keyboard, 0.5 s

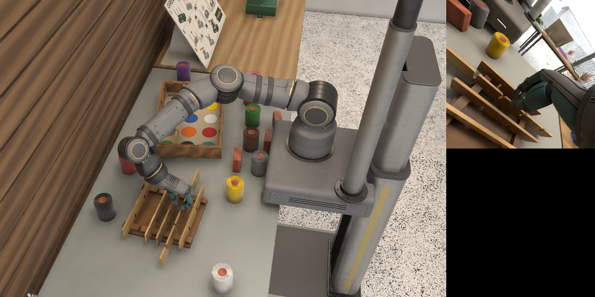R -117 1001 778, 0 100 0, 95 0 -31, 12, tips 12 27 105, 17 52 106, 3 52 105. Base. Camera 1878, 0 71 70, 100 0 0

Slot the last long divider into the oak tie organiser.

> s2
